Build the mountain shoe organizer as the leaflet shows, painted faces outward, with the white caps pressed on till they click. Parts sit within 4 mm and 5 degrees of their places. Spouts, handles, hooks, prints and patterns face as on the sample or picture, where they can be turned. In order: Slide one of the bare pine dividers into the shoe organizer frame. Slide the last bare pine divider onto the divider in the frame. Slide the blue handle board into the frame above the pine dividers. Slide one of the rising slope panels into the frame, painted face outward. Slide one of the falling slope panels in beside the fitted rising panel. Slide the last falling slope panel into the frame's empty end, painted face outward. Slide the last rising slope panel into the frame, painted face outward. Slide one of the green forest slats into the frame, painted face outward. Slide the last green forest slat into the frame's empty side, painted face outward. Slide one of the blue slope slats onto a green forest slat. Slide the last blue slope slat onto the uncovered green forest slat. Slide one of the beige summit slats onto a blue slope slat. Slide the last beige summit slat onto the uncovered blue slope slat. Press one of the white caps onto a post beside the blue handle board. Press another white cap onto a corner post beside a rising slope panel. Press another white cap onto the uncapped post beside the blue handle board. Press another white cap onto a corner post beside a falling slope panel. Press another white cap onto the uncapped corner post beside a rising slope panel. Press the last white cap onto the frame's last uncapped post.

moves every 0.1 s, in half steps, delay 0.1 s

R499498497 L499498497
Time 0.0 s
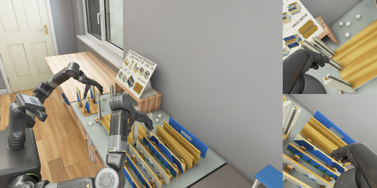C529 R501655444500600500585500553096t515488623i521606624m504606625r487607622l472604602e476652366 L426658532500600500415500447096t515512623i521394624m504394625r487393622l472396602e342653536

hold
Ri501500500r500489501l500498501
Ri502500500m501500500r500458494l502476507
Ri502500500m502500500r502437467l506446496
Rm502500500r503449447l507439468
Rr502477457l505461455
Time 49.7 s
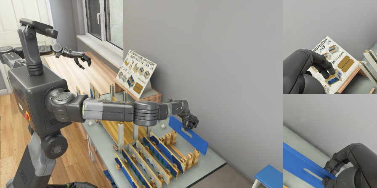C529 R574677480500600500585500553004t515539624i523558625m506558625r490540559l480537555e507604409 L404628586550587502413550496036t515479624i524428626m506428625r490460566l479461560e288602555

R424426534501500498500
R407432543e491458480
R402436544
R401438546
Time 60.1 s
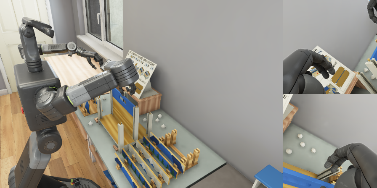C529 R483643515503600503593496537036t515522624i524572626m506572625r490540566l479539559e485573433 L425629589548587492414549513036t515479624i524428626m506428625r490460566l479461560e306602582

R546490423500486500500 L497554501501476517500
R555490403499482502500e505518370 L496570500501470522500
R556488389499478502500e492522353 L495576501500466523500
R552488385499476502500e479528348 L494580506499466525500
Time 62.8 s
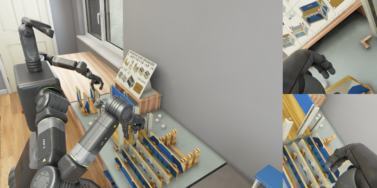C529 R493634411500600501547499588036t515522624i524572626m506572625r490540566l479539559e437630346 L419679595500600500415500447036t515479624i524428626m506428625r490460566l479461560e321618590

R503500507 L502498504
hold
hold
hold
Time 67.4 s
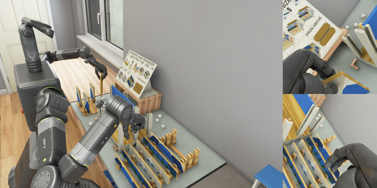C529 R493634412500600501547499588036t515522624i524572626m506572625r490540566l479539559e438629346 L431650587500600500401500488004t514464624i524446626m507444625r491460559l480462554e331618594

L542420476500542500500
L542420476500542500500
L542418476500542500500
L540418475500542500500
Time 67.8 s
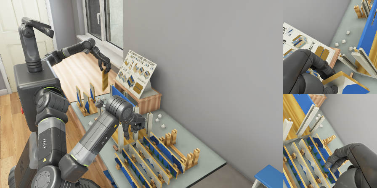C529 R493634412500600501547499588036t515522624i524572626m506572625r490540566l479539559e438629346 L439635582500600500401500516004t514464624i524446626m507444625r491460559l480462554e345618596

L540420475500542500500
L541420473500542500500
L541422473500542500500
L539434474500542500500
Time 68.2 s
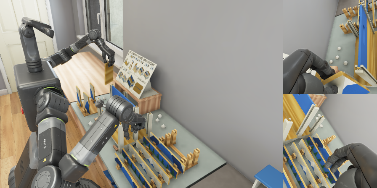C529 R493634412500600501547499588036t515522624i524572626m506572625r490540566l479539559e438629346 L447619577500600500410500543004t514464624i524446626m507444625r491460559l480462554e363614596

L538448476500540500500e576464482
L539466474500542500500e568470480
L538480476500540500500
L537500478500538500500
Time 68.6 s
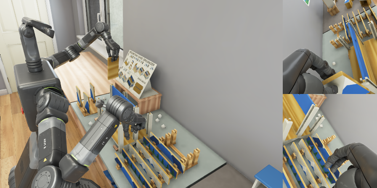C529 R493634412500600501547499588036t515522624i524572626m506572625r490540566l479539559e438629346 L455608572500600500426500567004t514464624i524446626m507444625r491460559l480462554e379607593

L533512480500534500500
L524520484500526500500
L514520492500518500500
L504512498
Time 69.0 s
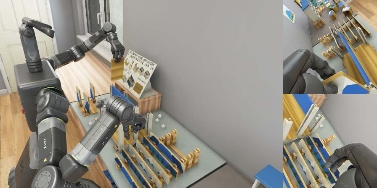C529 R493634412500600501547499588036t515522624i524572626m506572625r490540566l479539559e438629346 L461610567500600500443500582004t514464624i524446626m507444625r491460559l480462554e389606589

hold
hold
hold
hold
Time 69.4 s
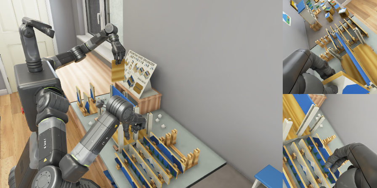C529 R493634412500600501547499588036t515522624i524572626m506572625r490540566l479539559e438629346 L462612567500600500446500584004t514464624i524446626m507444625r491460559l480462554e390607588

hold
hold
L496496502
hold
hold
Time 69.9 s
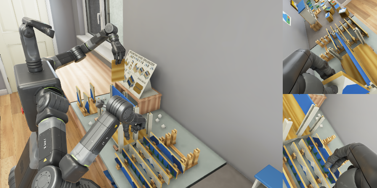C529 R493634412500600501547499588036t515522624i524572626m506572625r490540566l479539559e438629346 L462611567500600500446500584004t514464624i524446626m507444625r491460559l480462554e390607588

L496498502
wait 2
L499502502499498497500
L499502502496494495500
L498504503494488494500
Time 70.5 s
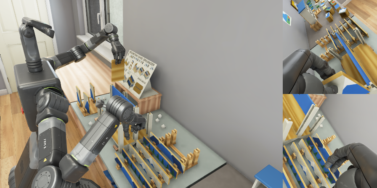C529 R493634412500600501547499588036t515522624i524572626m506572625r490540566l479539559e438629346 L462611567500600500446500584004t514464624i524446626m507444625r491460559l480462554e389607589

L498508503494486494500
L498518503
L499524502498496496500
L499528502
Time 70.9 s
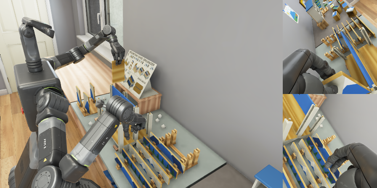C529 R493634412500600501547499588036t515522624i524572626m506572625r490540566l479539559e438629346 L462613567504600497440504580004t514464624i524446626m507444625r491460559l480462554e386610590

L499528502
L497540501
L496556500
L496576500
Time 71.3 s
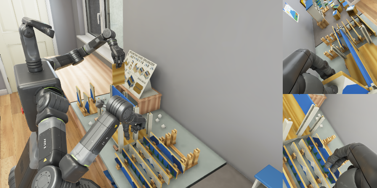C529 R493634412500600501547499588036t515522624i524572626m506572625r490540566l479539559e438629346 L462620567505600497439505579004t514464624i524446626m507444625r491460559l480462554e384615591

L496582500
L496572502
L498552503e482520503
L499538502
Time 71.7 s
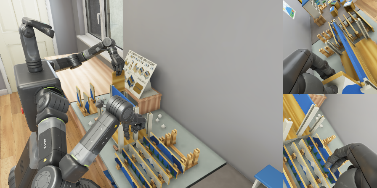C529 R493634412500600501547499588036t515522624i524572626m506572625r490540566l479539559e438629346 L462634567504600497439505579004t514464624i524446626m507444625r491460559l480462554e380623591

L497540501
L497558501
L499576502
L499592502
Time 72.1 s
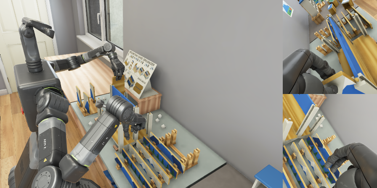C529 R493634412500600501547499588036t515522624i524572626m506572625r490540566l479539559e438629346 L462643567505600497439505579004t514464624i524446626m507444625r491460559l480462554e377627591

L499596502
L497600501
L499598502
L499586502
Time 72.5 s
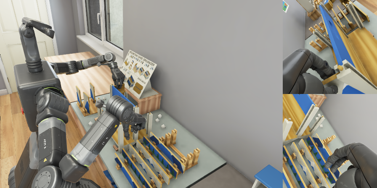C529 R493634412500600501547499588036t515522624i524572626m506572625r490540566l479539559e438629346 L462662567504600497439505579004t514464624i524446626m507444625r491460559l480462554e374635590

L499570502
L499546502
L497530501
L499512502
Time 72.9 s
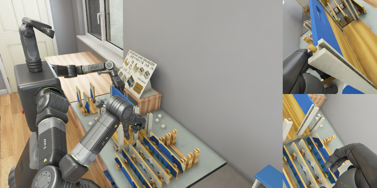C529 R493634412500600501547499588036t515522624i524572626m506572625r490540566l479539559e438629346 L462676567504600496439505579004t514464624i524446626m507444625r491460559l480462554e372641588

hold
L499498502
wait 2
Lt501493498i499504499m500503499l499500500
L499500502t500501500i500501500m500501500l500500501
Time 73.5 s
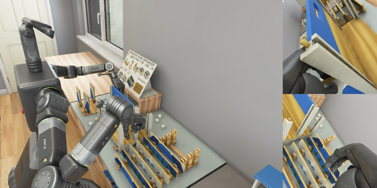C529 R493634412500600501547499588036t515522624i524572626m506572625r490540566l479539559e438629346 L462678567505600497439505579004t514464624i524446626m507444625r491460559l480462554e372642587

Li500499500m500499500l501500500
Lt500501500i500498500m500498500l501500500
Lt500501500i500497500m500497500
L499498502t500502500i500497500m500497500
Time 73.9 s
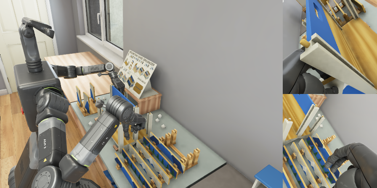C529 R493634412500600501547499588036t515522624i524572626m506572625r490540566l479539559e438629346 L462678567505600497439505579008t514466624i524444626m507442625r491460559l480462554e372642587

L499486502t500508500i500489499m500492500r500500502l500500501
L497468501t500513500i500485499m500487500r500501503l500500502e499480509
L496438502500498500500t501510500r500500502l500499504
L495414504500496500500r500500502
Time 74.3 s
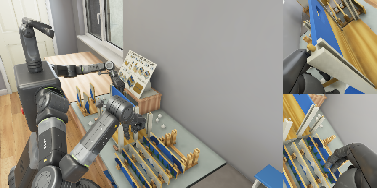C529 R493634412500600501547499588036t515522624i524572626m506572625r490540566l479539559e438629346 L462675567505600497439505579029t514475624i524431625m507431625r491461561l479462556e372641588

L486394512501490498500r500500502l500499503
L474390524503484499500
L461396535504474498500r499500502
L452412541504468498500
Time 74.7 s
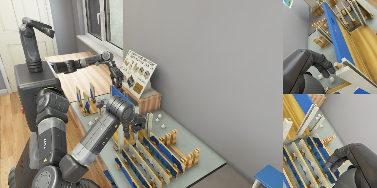C529 R493634412500600501547499588036t515522624i524572626m506572625r490540566l479539559e438629346 L459655570505600498433505574036t515478624i524427625m507427625r491460564l479461559e370633591

L445452546504462498500r500500502
L442492551505460499500r500499502
L441524553505458499500
L442536554507458497500
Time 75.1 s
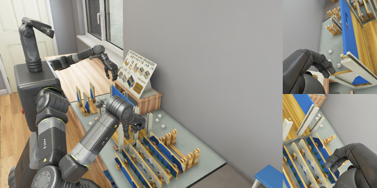C529 R493634412500600501547499588036t515522624i524572626m506572625r490540566l479539559e438629346 L448648579507600504417504555036t515479624i524427625m507427625r490460566l479461559e357628595

L443540552505458499500
L442542551507458500500
L442540551507458500500
L442540554507458500500
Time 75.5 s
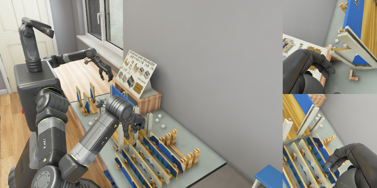C529 R493634412500600501547499588036t515522624i524572626m506572625r490540566l479539559e438629346 L437655589506599510405503530036t515479624i524427625m507427625r490460566l479461559e339626594

L443540552506460501500
L443540552506460501500
L444540551506460501500
L445540553506458501500
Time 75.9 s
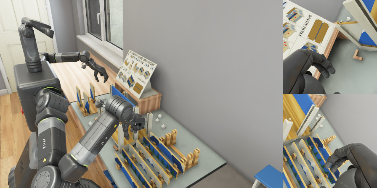C529 R493634412500600501547499588036t515522624i524572626m506572625r490540566l479539559e438629346 L426663599502599515400502503036t515479624i524427625m507427625r490460566l479461559e325620592

L445542553506458501500
L445540553506458501500
L445540553507458504500
L448540553507458504500
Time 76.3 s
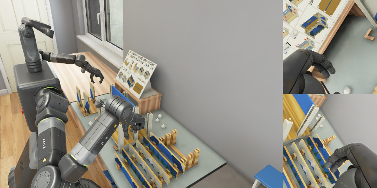C529 R493634412500600501547499588036t515522624i524572626m506572625r490540566l479539559e438629346 L415671610497598519403502475036t515479624i524427625m507427625r490460566l479461559e316613589

L450538549504460505500
L455534545504466505500
L466526533502474504500
L480516523503482502500
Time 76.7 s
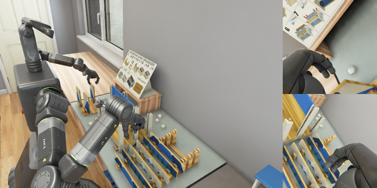C529 R493634412500600501547499588036t515522624i524572626m506572625r490540566l479539559e438629346 L405678619489597520413500452036t515479624i524427625m507427625r490460566l479461559e314610588

L491506511
L497502505
hold
hold
hold
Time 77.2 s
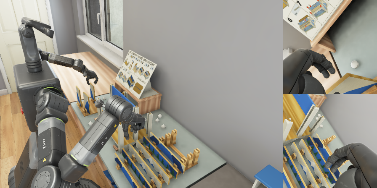C529 R493634412500600501547499588036t515522624i524572626m506572625r490540566l479539559e438629346 L402680621487597521415500447036t515479624i524427625m507427625r490460566l479461559e313610587

hold
L505500499
hold
L504500500
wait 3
L502506501t500495500i500505500m499505500
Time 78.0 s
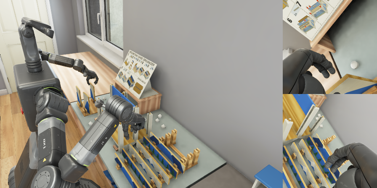C529 R493634412500600501547499588036t515522624i524572626m506572625r490540566l479539559e438629346 L403680621487597521415500447036t515479624i524427625m507427625r490460566l479461559e314610587

L502514501
L502522501i500505500m500505500
L502524501t500496500i499505500m500505500
L502524501i500505500m500505500
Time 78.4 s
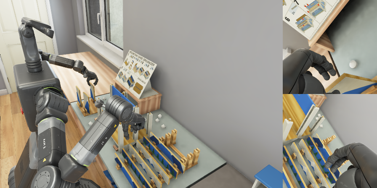C529 R493634412500600501547499588036t515522624i524572626m506572625r490540566l479539559e438629346 L403683621487597521415500447026t515474624i524433625m506433625r490460566l479461559e314611588

L501522503t500496500i500505500m500505500
L501518503t500496500i500505500m500505500
L502514501500498500500t500496500i500505500m500505500
Lt500496500i500505500m500505500
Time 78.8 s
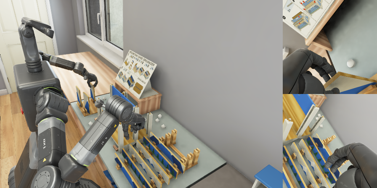C529 R493634412500600501547499588036t515522624i524572626m506572625r490540566l479539559e438629346 L403687621487597521415500447015t515469624i524439625m506439625r490460566l479461559e315613588

Lt500496500i500504500m500504500
Lt500496500
Lt500499500
Lt501488496i499506498m500506497r500500498l500500499
Lt502477491i497512495m499512494r500500497l500500497
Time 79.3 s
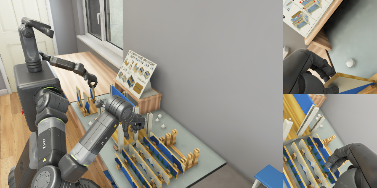C529 R493634412500600501547499588036t515522624i524572626m506572625r490540566l479539559e438629346 L403687621487597521416500446007t515466625i524443626m506443626r490460566l479461559e315614588

Lt502475489i497513494m499513493
Lt502477490i497512495m499512494r500500497
Lt502478491i498511496r500500497l501499498
Lt502480492m499511495l501499498
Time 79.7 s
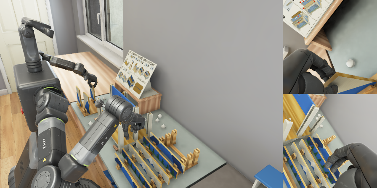C529 R493634412500600501547499588036t515522624i524572626m506572625r490540566l479539559e438629346 L403687621487597520416500446003t515463624i523445625m506445625r490460563l479461556e315614588

Lt502481492i499510496m499510495r500500497l501499498
Ll502503501
Ll502503501
hold
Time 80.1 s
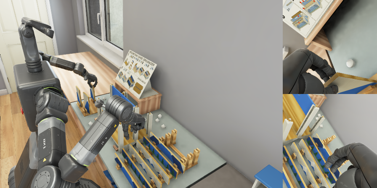C529 R493634412500600501547499588036t515522624i524572626m506572625r490540566l479539559e438629346 L403687621487597521416500446003t515464624i524445625m506445625r490460560l480461555e315614588

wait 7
L502486501
L502470501
L502440501
L503418495499504502500
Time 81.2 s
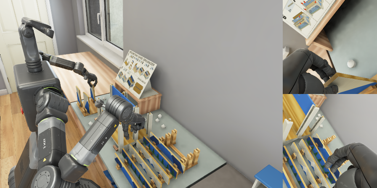C529 R493634412500600501547499588036t515522624i524572626m506572625r490540566l479539559e438629346 L403685621488597520416501446003t515464624i524445625m506445625r490460560l480463555e315613588

L514406476500516500500
L522412455500530500500
L530424441500538500500
L532430438499542502500
